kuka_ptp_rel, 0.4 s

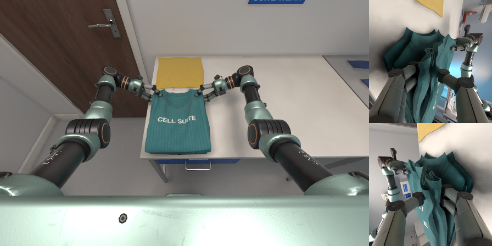R joints 47 4 42 66 -98 85, 620 -70 871, -10 89 -45, 5 -45 -89, 5, tips 0 -10 143, 12 13 146, -12 12 146. L joints 47 10 40 69 -101 82, 617 129 872, -9 -89 -45, -4 -45 89, 7, tips 0 11 144, 12 -13 146, -12 -12 146. Torso joints 662. Base. Head 0 58. Camera 125 0 1408, 53 0 -85, 0 -100 0

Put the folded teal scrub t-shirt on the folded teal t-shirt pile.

R: PTP_REL {A1 0.02, A2 -0.14, A3 0.99, A4 0.03, A5 -0.32, A6 0.98}
R: GRIP(25.2)
R: SET_thumb({thumb_x 0.0, thumb_y -16.8, thumb_z 4.8})
R: SET_index({index_x 0.0, index_y 13.3, index_z 3.3})
R: SET_middle({middle_x 0.0, middle_y 14.7, middle_z 3.7})
L: PTP_REL {A1 0.16, A2 -0.09, A3 0.76, A4 0.10, A5 -0.29, A6 0.90}
L: GRIP(19.9)
L: SET_thumb({thumb_x 0.0, thumb_y 18.2, thumb_z 5.2})
L: SET_index({index_x 0.0, index_y -15.5, index_z 3.5})
L: SET_middle({middle_x 0.0, middle_y -14.8, middle_z 3.3})
